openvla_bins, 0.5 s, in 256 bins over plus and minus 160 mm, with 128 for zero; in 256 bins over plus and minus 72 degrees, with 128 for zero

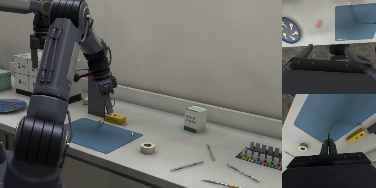R -113 54 1496, 19 91 36, -26 -30 92, 7. L -357 -96 1541, -3 96 27, 73 21 -65, 110. Camera 574, 3 -96 -28

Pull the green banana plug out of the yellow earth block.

124 155 92 127 176 162 1 128 128 128 128 128 128 255
